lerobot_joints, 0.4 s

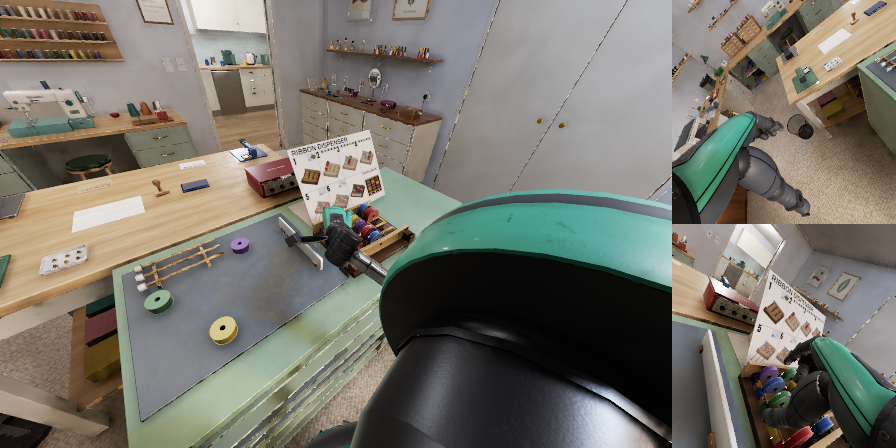R joints -19 28 10 130 -23 -66 62, 446 -433 131, 41 -31 -86, 59 -63 50, 47, tips 15 4 124, 15 89 126, 6 44 74, -10 40 66, -21 40 59. L joints -14 86 62 107 90 -98 14, 396 451 455, 0 0 -100, -100 0 0, 96, tips 15 12 123, 21 -106 124, 4 -106 125, -13 -107 122, -28 -104 102. Torso joints 344. Base. Head -48 37. Camera 102 -64 563, 50 -59 -63, -74 -67 4
{"right_j1.pos": -18.7, "right_j2.pos": 28.0, "right_j3.pos": 10.4, "right_j4.pos": 129.7, "right_j5.pos": -23.0, "right_j6.pos": -65.6, "right_j7.pos": 61.5, "right_grip.pos": 49, "right_thumb_x.pos": 15.3, "right_thumb_y.pos": 4.4, "right_thumb_z.pos": 124.2, "right_index_x.pos": 14.8, "right_index_y.pos": 88.6, "right_index_z.pos": 125.5, "right_middle_x.pos": 6.5, "right_middle_y.pos": 43.8, "right_middle_z.pos": 74.2, "right_ring_x.pos": -9.9, "right_ring_y.pos": 40.2, "right_ring_z.pos": 66.0, "right_little_x.pos": -21.1, "right_little_y.pos": 39.6, "right_little_z.pos": 59.1, "left_j1.pos": -14.0, "left_j2.pos": 86.2, "left_j3.pos": 61.8, "left_j4.pos": 107.1, "left_j5.pos": 89.9, "left_j6.pos": -97.6, "left_j7.pos": 13.7, "left_grip.pos": 100, "left_thumb_x.pos": 15.1, "left_thumb_y.pos": 12.0, "left_thumb_z.pos": 123.1, "left_index_x.pos": 21.1, "left_index_y.pos": -105.7, "left_index_z.pos": 124.2, "left_middle_x.pos": 4.0, "left_middle_y.pos": -106.2, "left_middle_z.pos": 125.3, "left_ring_x.pos": -12.5, "left_ring_y.pos": -106.9, "left_ring_z.pos": 121.5, "left_little_x.pos": -28.1, "left_little_y.pos": -104.4, "left_little_z.pos": 102.2, "t1.pos": 343.7, "forward.pos": 0.0, "left.pos": 0.0, "turn_left.pos": 0.0, "pan.pos": -48.0, "tilt.pos": 37.1}

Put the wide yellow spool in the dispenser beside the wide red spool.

{"right_j1.pos": -14.3, "right_j2.pos": 34.4, "right_j3.pos": -12.7, "right_j4.pos": 134.0, "right_j5.pos": -32.6, "right_j6.pos": -70.4, "right_j7.pos": 45.6, "right_grip.pos": 48, "right_thumb_x.pos": 15.2, "right_thumb_y.pos": 4.3, "right_thumb_z.pos": 124.2, "right_index_x.pos": 14.8, "right_index_y.pos": 88.8, "right_index_z.pos": 125.5, "right_middle_x.pos": 6.5, "right_middle_y.pos": 43.7, "right_middle_z.pos": 73.6, "right_ring_x.pos": -9.9, "right_ring_y.pos": 40.2, "right_ring_z.pos": 65.5, "right_little_x.pos": -20.9, "right_little_y.pos": 39.6, "right_little_z.pos": 59.1, "left_j1.pos": -14.0, "left_j2.pos": 86.2, "left_j3.pos": 61.8, "left_j4.pos": 107.0, "left_j5.pos": 89.9, "left_j6.pos": -97.7, "left_j7.pos": 13.7, "left_grip.pos": 100, "left_thumb_x.pos": 15.1, "left_thumb_y.pos": 12.0, "left_thumb_z.pos": 123.1, "left_index_x.pos": 21.1, "left_index_y.pos": -105.7, "left_index_z.pos": 124.2, "left_middle_x.pos": 4.0, "left_middle_y.pos": -106.2, "left_middle_z.pos": 125.3, "left_ring_x.pos": -12.5, "left_ring_y.pos": -106.9, "left_ring_z.pos": 121.5, "left_little_x.pos": -28.1, "left_little_y.pos": -104.4, "left_little_z.pos": 102.2, "t1.pos": 343.2, "forward.pos": 0.0, "left.pos": 0.1, "turn_left.pos": 0.0, "pan.pos": -47.9, "tilt.pos": 37.1}
